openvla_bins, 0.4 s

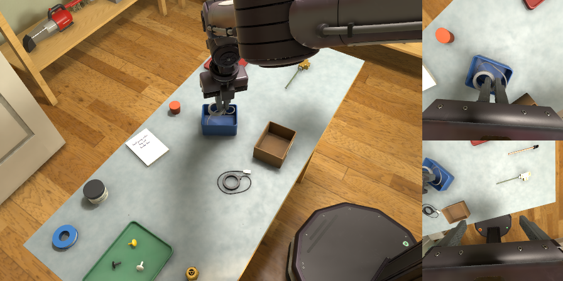R 260 -245 758, 4 57 82, 70 -59 39, 110. L 31 -96 857, 1 51 86, 97 -21 12, 8. Camera 732, -3 -57 -82

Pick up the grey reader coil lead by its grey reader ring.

128 128 128 128 128 128 255 125 87 70 127 120 118 0
